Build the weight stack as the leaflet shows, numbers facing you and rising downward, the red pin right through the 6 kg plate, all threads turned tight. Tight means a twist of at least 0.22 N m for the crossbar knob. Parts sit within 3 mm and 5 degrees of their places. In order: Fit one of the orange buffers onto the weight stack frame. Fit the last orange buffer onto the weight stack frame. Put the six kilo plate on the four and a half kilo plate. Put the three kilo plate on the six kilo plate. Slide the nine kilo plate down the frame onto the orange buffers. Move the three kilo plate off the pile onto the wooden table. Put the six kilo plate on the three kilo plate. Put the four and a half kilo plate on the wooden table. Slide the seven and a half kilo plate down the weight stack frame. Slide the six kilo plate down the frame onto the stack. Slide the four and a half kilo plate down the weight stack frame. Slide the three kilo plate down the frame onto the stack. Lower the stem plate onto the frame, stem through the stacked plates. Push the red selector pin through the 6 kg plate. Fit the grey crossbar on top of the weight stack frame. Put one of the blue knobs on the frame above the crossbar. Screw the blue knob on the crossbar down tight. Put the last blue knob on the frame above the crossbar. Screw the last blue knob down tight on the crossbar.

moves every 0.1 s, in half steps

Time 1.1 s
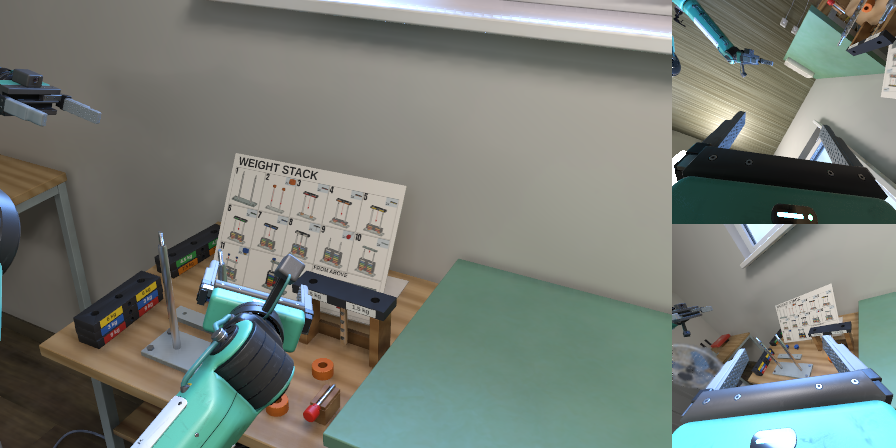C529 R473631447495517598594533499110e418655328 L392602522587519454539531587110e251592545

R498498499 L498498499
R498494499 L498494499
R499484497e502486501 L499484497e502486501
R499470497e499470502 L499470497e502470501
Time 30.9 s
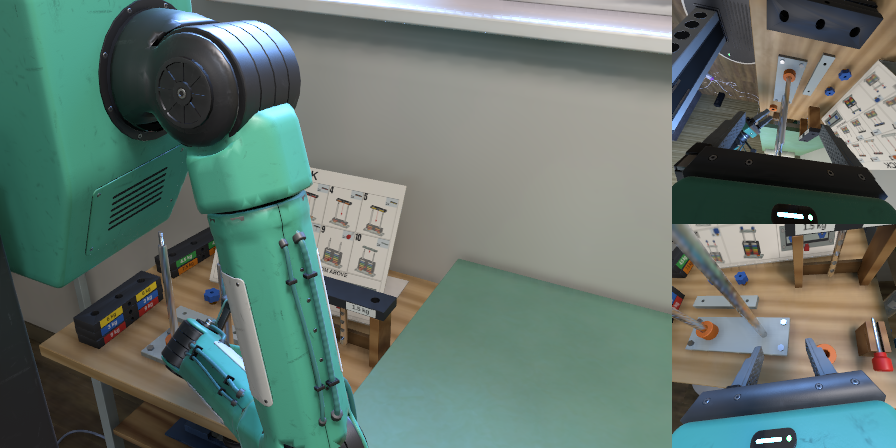C529 R458710497522571567595500468062e493647384 L389669546557576469548499588110e304631486

R597512486501518498500
R561530493
R524540497
R504528498
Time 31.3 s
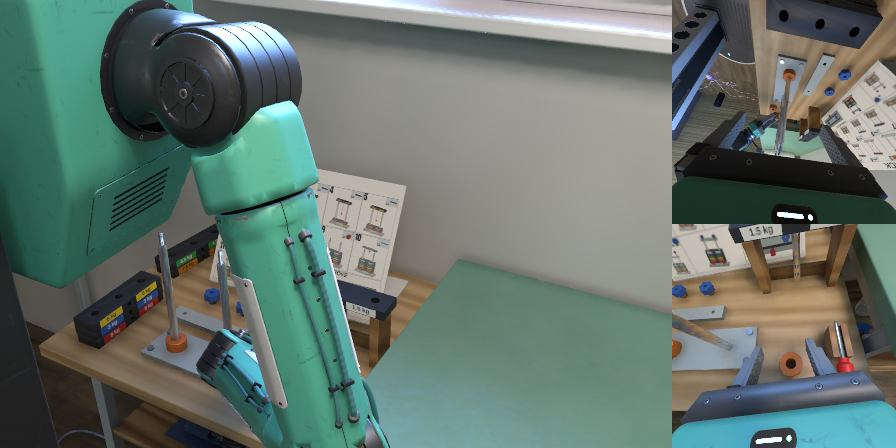C529 R472714496528571565592500461062e497645382 L389669546557577469548499588110e304631486

hold
hold
hold
hold
hold
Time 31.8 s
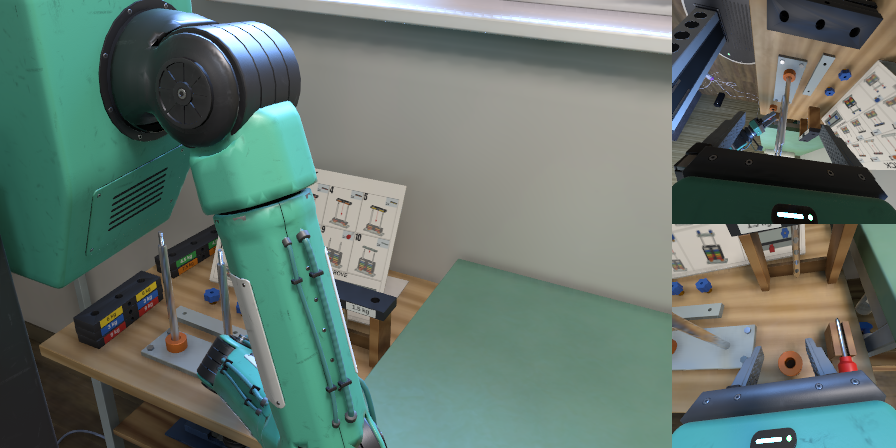C529 R472717496528570565592500461062e497646383 L389669546557577469548499588110e304631486

R500516490502502501500
R500532483
R499536484
R500532493
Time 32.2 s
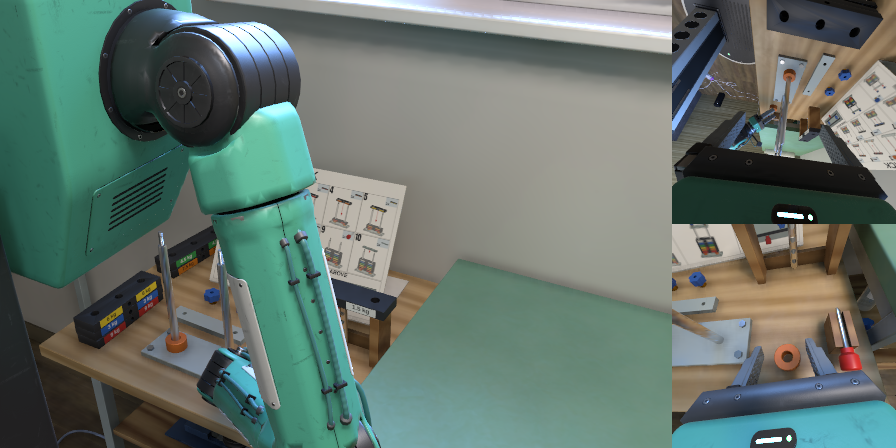C529 R472722493528570565592500460062e495646382 L389669546557577469548499588110e304631486

R502532497
R501528498
R501516498
hold
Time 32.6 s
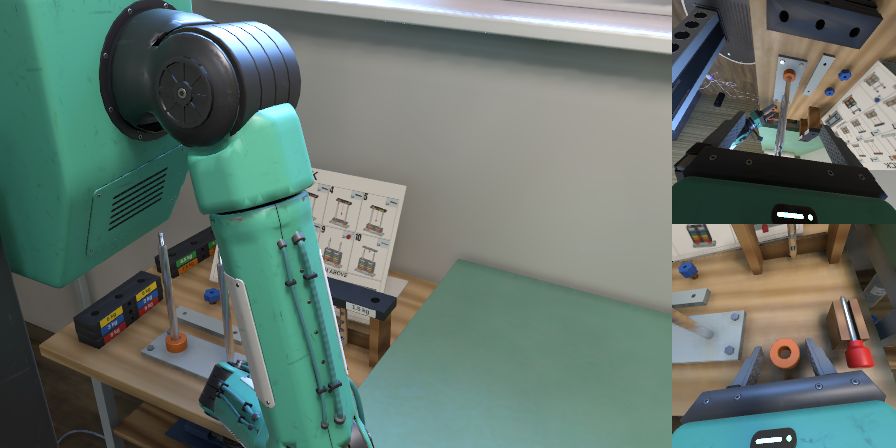C529 R472728493528570565592500460062e494647384 L389669546557577469548499588110e304631486

hold
R499498497500500500460
R499498497500500500460
R499498497500500500460
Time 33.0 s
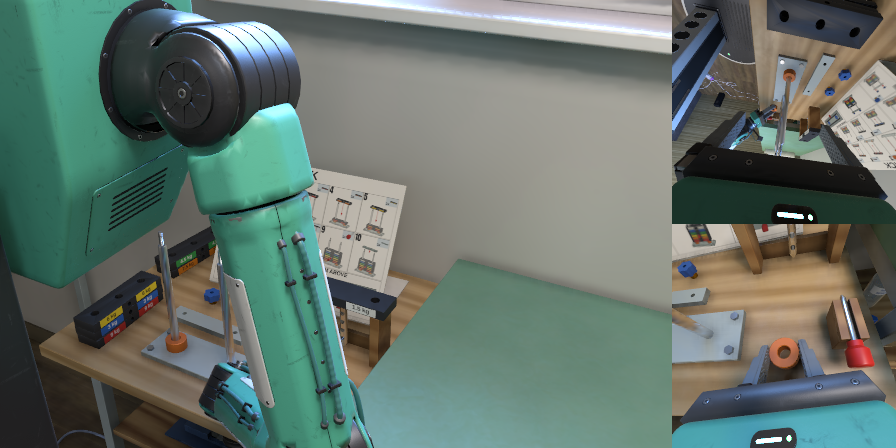C529 R472728493528570565592500460040e494647384 L389669546557577469548499588110e304631486

R501500498500500500490
R501500498500500500490
R501498498500500500490
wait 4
R499472497
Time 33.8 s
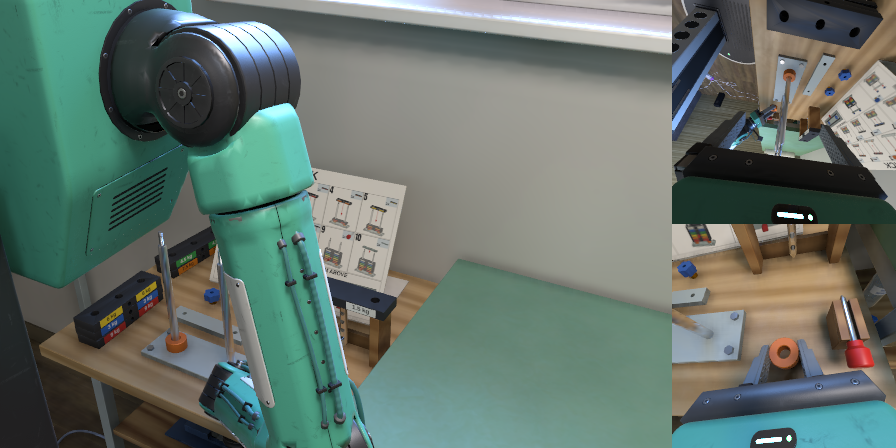C529 R472727493528570565592500460040e494647384 L389669546557577469548499588110e304631486

R498444499500498500500
R492424504499488502500
R484416509497478501500
R475412515497472501500
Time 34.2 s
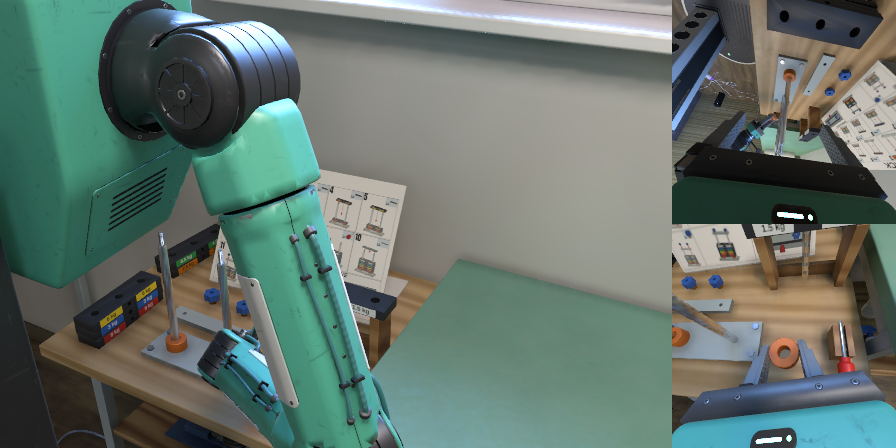C529 R470713494523571566595500468040e501644382 L389669546557577469548499588110e304631486

R471410517500470500500
R470404518500474500500
R471398517500478500500
R473396515500480500500
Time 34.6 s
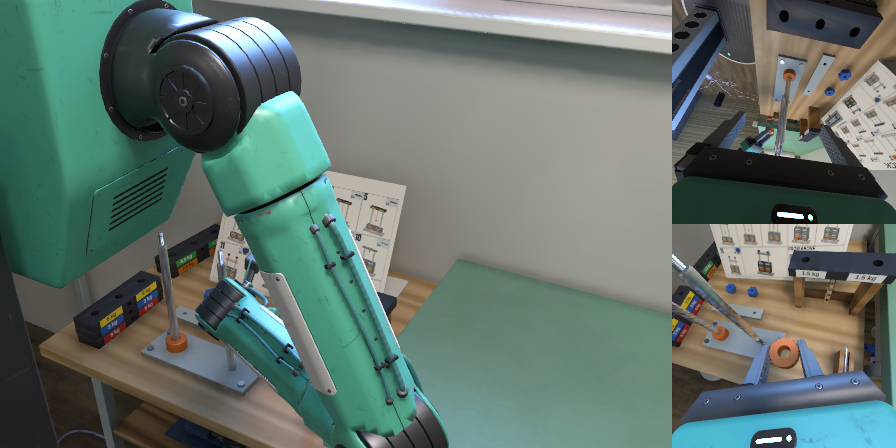C529 R463690499508572569599500488040e512641386 L389669546557577469548499588110e304631486

R470398516502480501500e524496529
R469398517502480501500
R466398518502478501500
R465404519502476501500
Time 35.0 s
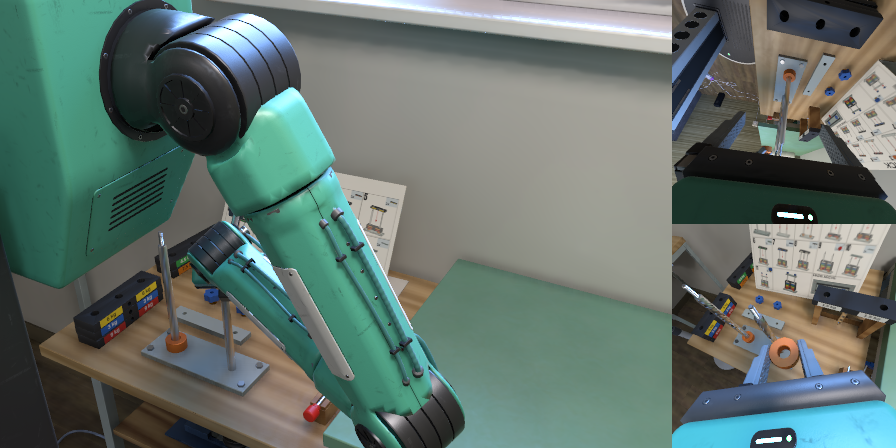C529 R456668503497572570600501504040e517641394 L389669546557577469548499588110e304631486

R464414521503476499500
R469432517503478499500e509498550
R478450511502484501500
R488472504502492501500
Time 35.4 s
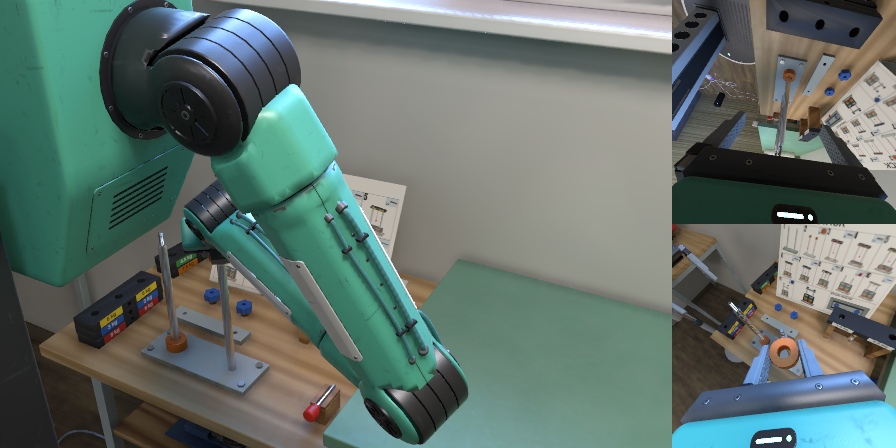C529 R450655507487571570598501518040e520640404 L389669546557577469548499588110e304630486

hold
hold
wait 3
R502500497
hold
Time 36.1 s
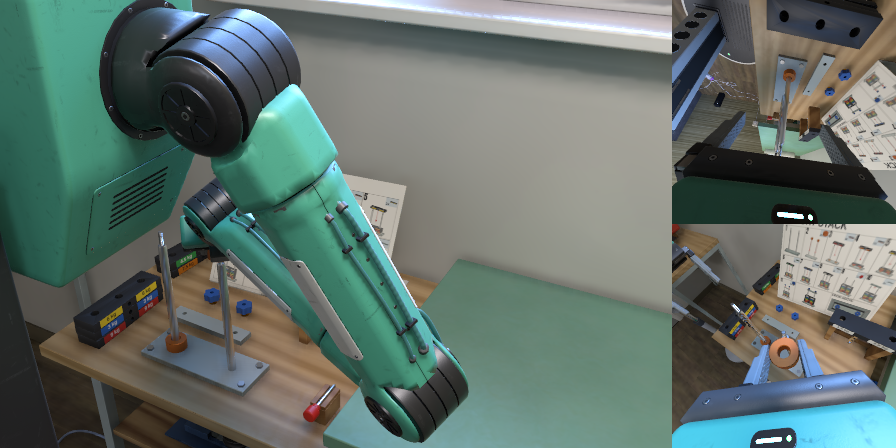C529 R450655507487571570598501518040e520640405 L389669546557577469548499588110e304630486

hold
hold
R495500521
R491502545
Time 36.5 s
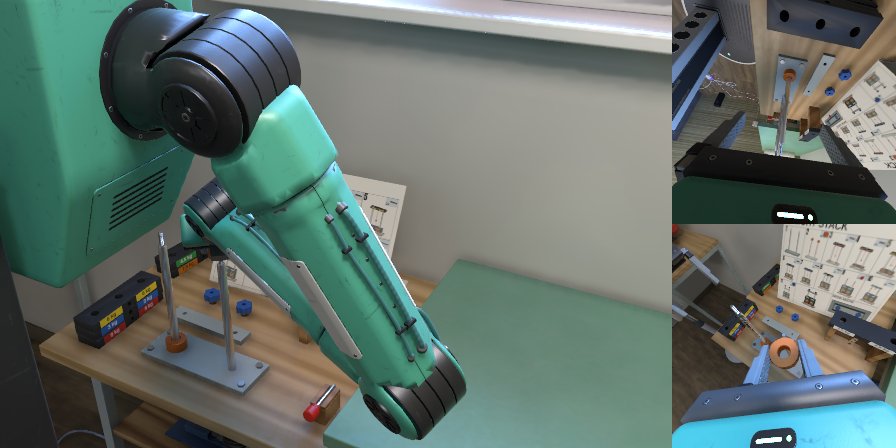C529 R449655510487571570598501518040e519640407 L389668546557577470548499588110e304630486

R490508554
R491514545
R494524527
R497534508
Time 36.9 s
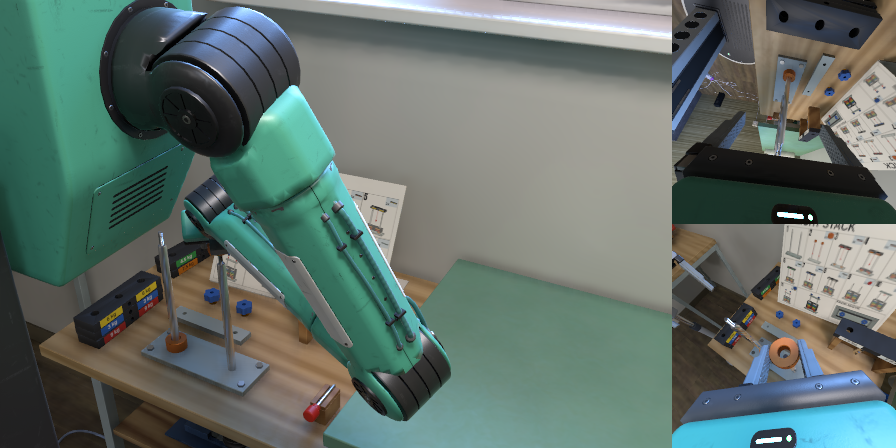C529 R447660519487571570598501518040e517642415 L389669546557576469548499588110e304630486

R499534497e495504487
R501532496e495504487
R502528497e497502491
R501524498
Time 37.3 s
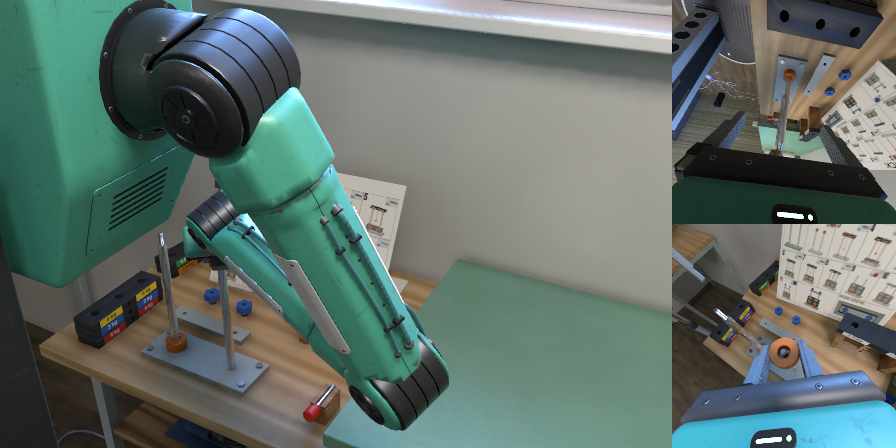C529 R448667519487571570598501518040e516642412 L389668546557577470548499588110e304630486

R501514498
hold
hold
R500520500
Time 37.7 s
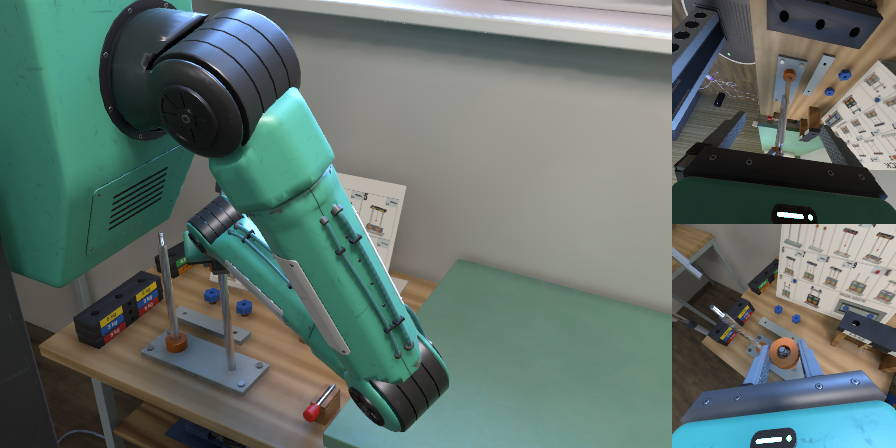C529 R448668519487571569598501518040e516642412 L389669546557577469548499588110e304630486

R500544500
R500568500
R500586500e484508484
R499596502e479510485
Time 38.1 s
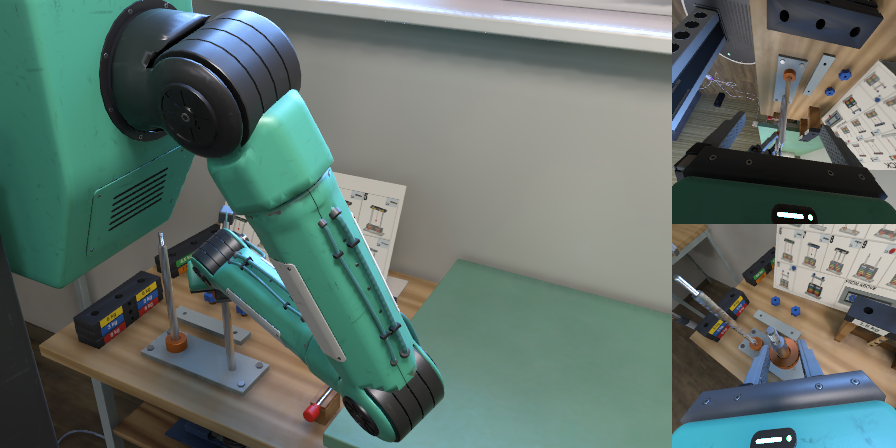C529 R448682519487570570598500518040e514643409 L389668546557577470548499588110e304631486

R499600502e475510490
R499600502e475510495
R499600502e471512500
R499592502e469512503
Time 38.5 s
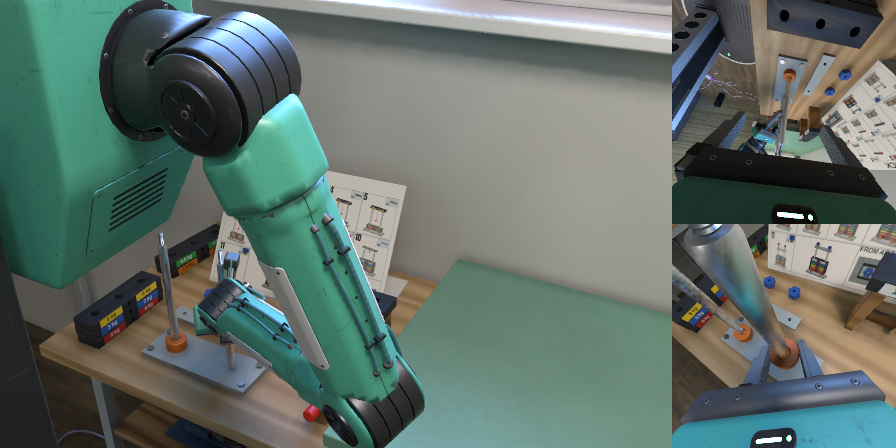C529 R448707518486570570598501519040e508646407 L389668546557577470548499588110e304631486

R499582502
R499564502
R499544502
R499532502
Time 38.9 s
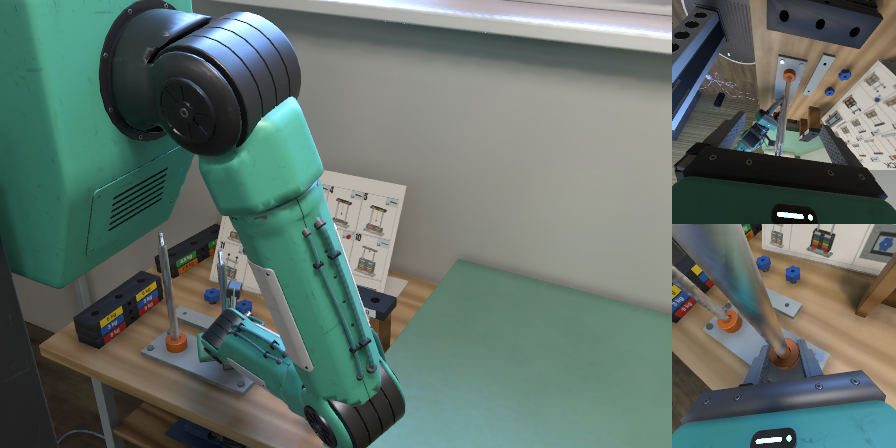C529 R448719518486571570598501519040e503648408 L389668546557577470548499588110e304631486

R499528502
R499526502
R499524502500500500522
R499514502
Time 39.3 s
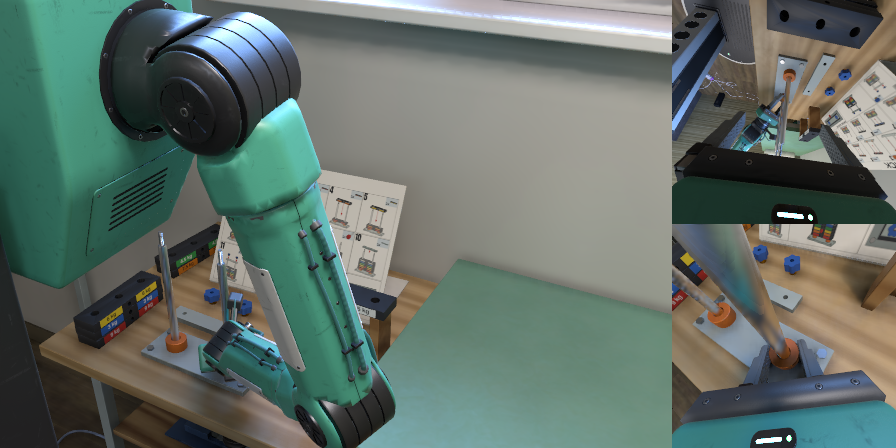C529 R448725518486570570598500519040e500648408 L389668546557577470548499588110e304631486

hold
hold
hold
hold
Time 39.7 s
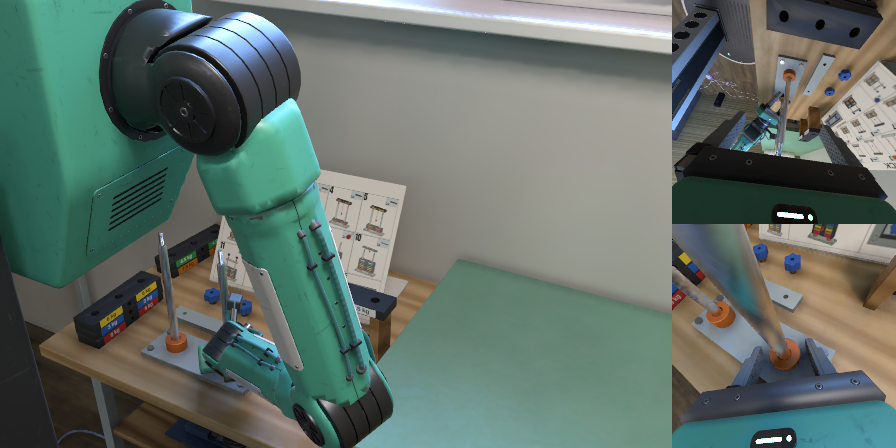C529 R447726519487571570598500519062e499649409 L389669546557577469548499588110e304631486

R502496497
R505482479
R508466460
R509462455
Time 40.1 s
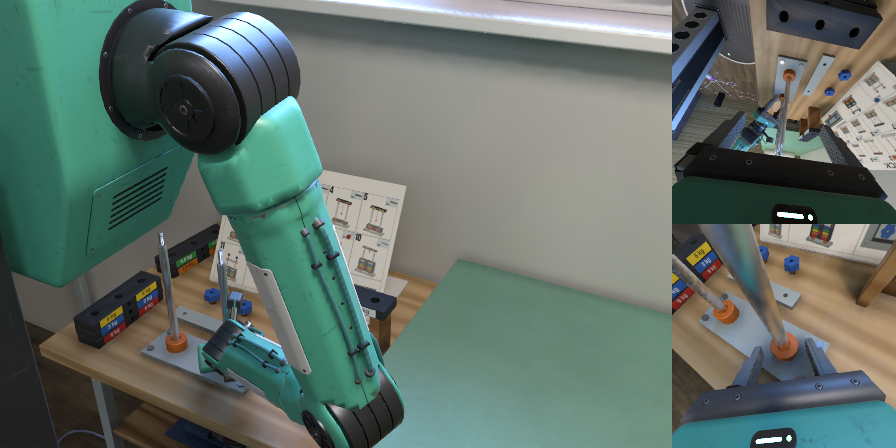C529 R448722514487571569598500519062e502648405 L389669546557577469548499588110e304631486

R508468464
R505482479
hold
hold
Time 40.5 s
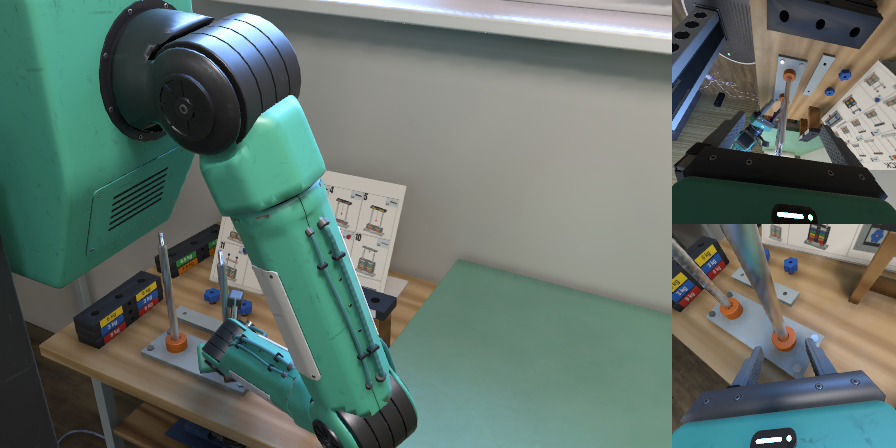C529 R449719510487571569598500519062e505646401 L389668546557577469548499588110e304631486

hold
R499474502497502505514e511496502 L499506502512508501470
R499446504492502512500e528490512 L498514506523518501500
R500422510487504515500 L498518506529522500500
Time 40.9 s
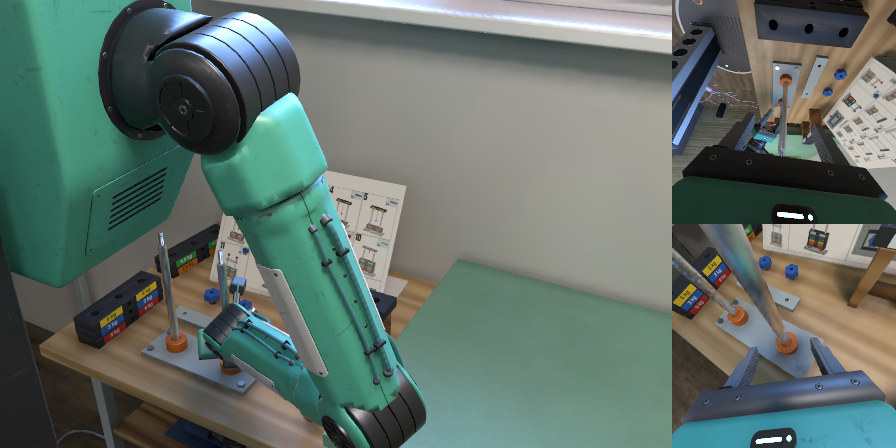C529 R449713511484572568598505517076e508645401 L388670547554579472554492584085e304630487

R499408512486504517500 L500520507532520500500
R498402511485504519500 L499520509532520500500
R499400512482504519500e541482536 L497518508530522502500
R498398513482504519500e532484539 L497516508530522502500
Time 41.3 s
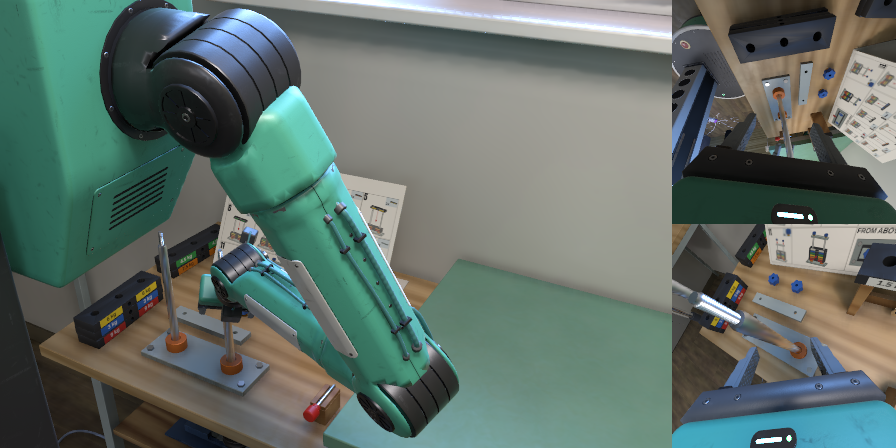C529 R449690515475578558597522512076e518641408 L388675549550585484568473568080e302629486

R498398513484504520500e528486541 L497518508530522502500
R498400511484504520500e525486541 L497518508529522503500
R498396513484504520500e522486546 L497516508528522505500
R498396513485504519500e517484550 L496516509528522505500
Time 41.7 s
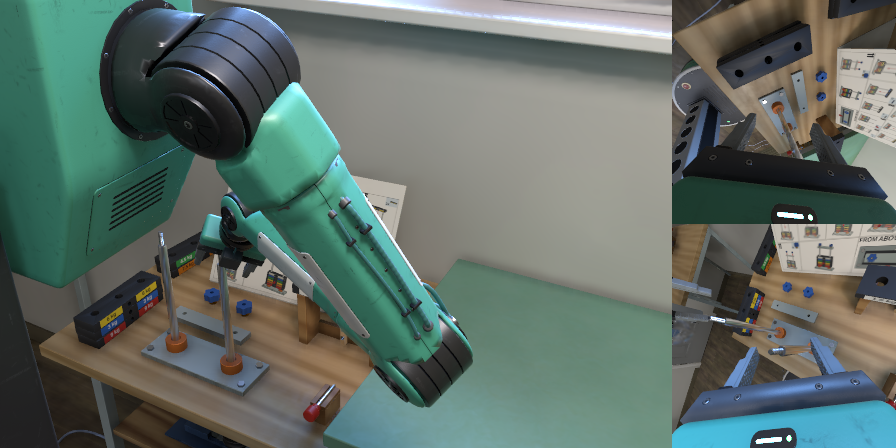C529 R448668518466580550593537505076e523638417 L387679552546589495578462549080e300627485

R498398513483504518500e513486552 L494516508528524505500
R498398513482504519500e508486556 L495516507527524506500
R498396513484506520500 L495516507529522508500
R498398513484506520500 L497514508528522509500
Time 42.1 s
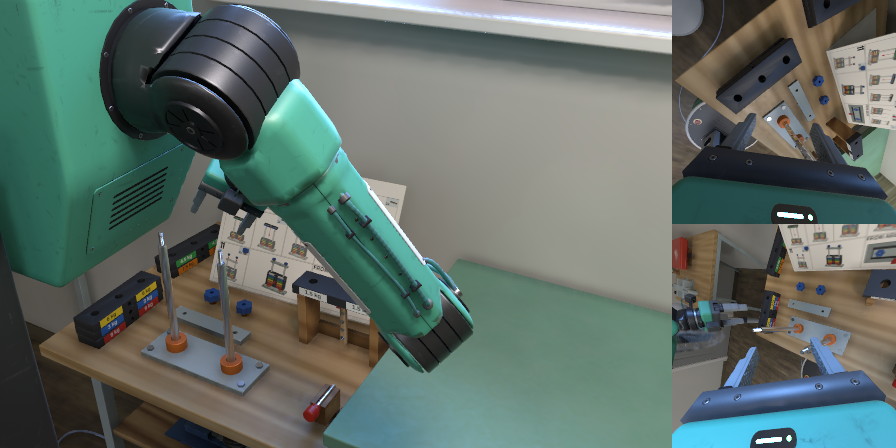C529 R447646521456580541586550495076e525635429 L386684554542591506587458526080e298626485

R498398513484504520500e500482563 L495514507528524509500
R498402511485504519500e497482561 L494514508526524511500
R498406511486504517500e495482560 L495516507526524511500
R500428507489502512500e494484547 L497516508526522511500
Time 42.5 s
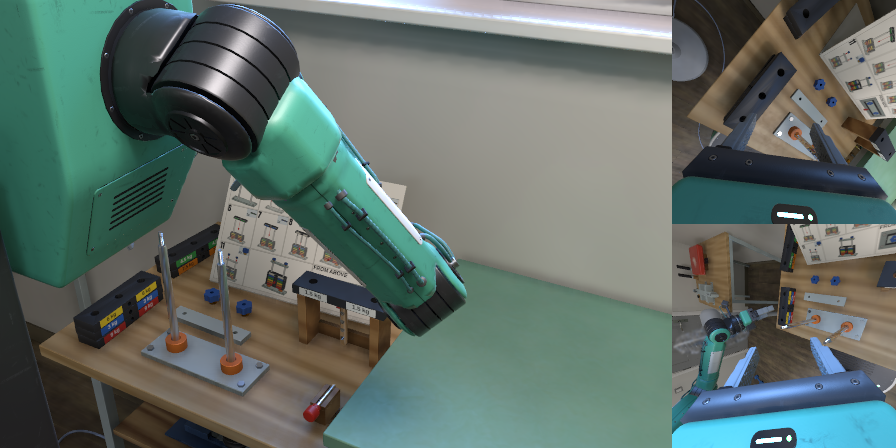C529 R447625524446577534579560487076e525631442 L385687556537591517593463501080e296624485

R499450504488508511500 L495516507526522511500
R500472500472536520500 L497516508525524513500
R501488498452564530500 L497516508524524514500
R499498497443578534500e443534495 L497518508524524514500
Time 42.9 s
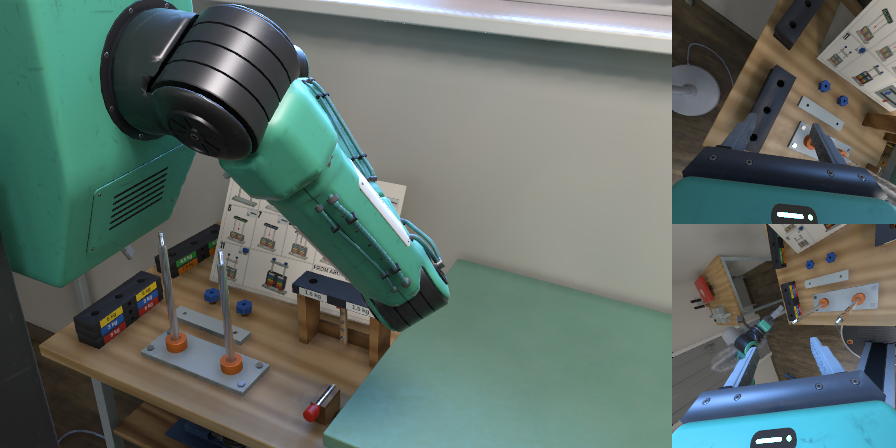C529 R447620525444576532557564448076e520632445 L384691558532590528594474479080e296623485

R499500497440582534500 L497520508526524515500
R499500497440580534500 L499522509525522517500
R501500498440582534500e432530497 L500524507524522519500
R501498498440582534500e455518498 L500530507522522517500
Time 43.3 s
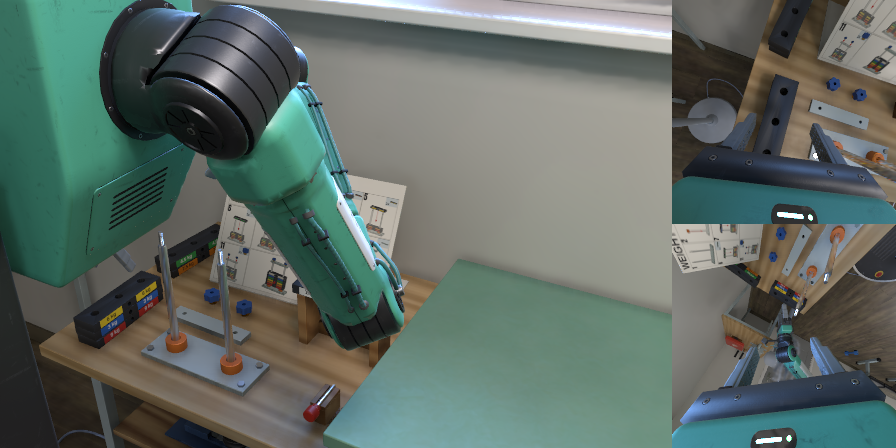C529 R447621525444577532505541409076e506640444 L384696560527588538592489461080e297624485

R501498498444576532500e483506500 L500534507520520516500
R502498497465548519500 L499522504512512511500
Re502500501 L502506501
hold
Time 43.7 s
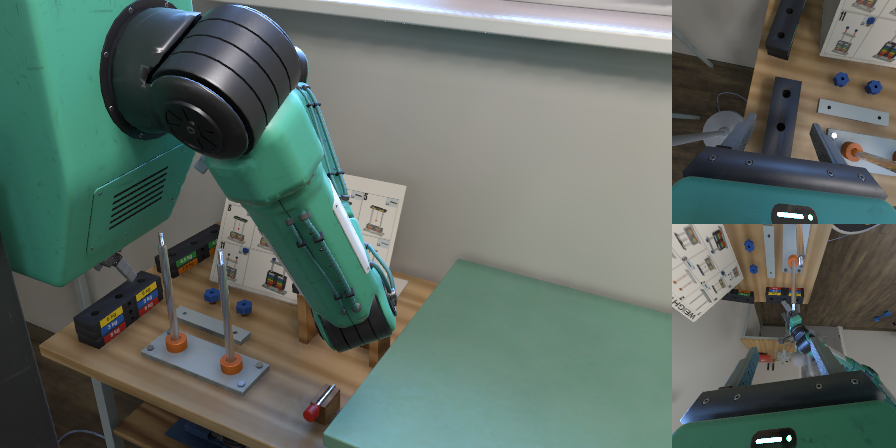C529 R447621525444577532466514407076e504640444 L384701562524587544588500452080e299626485

L501498496500500500500
R501498498500500500500
hold
R501498496487518508500e502500501 L501508498
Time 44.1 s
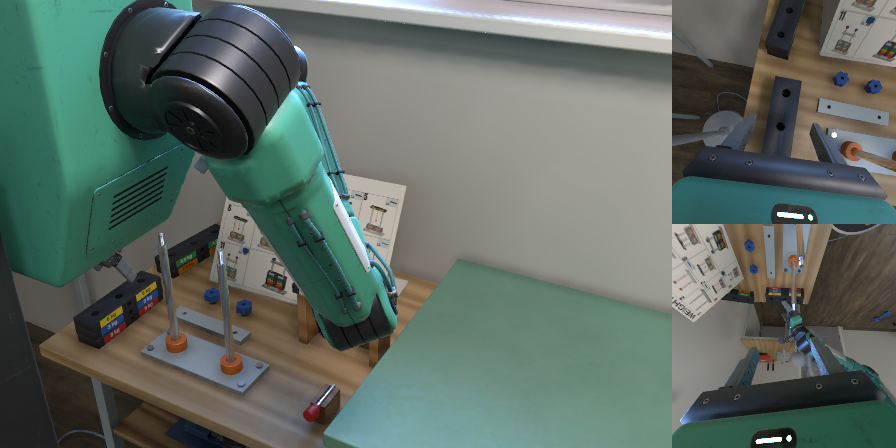C529 R447620525444577532466514407076e504640444 L384701562524587544588500452080e299626485

R501498496464550521500e498502499 L501528498
R502500497447574531500e497500501 L501530498
R501500498440582534500e502498501 L499516497
R501498496440580534500e502498501
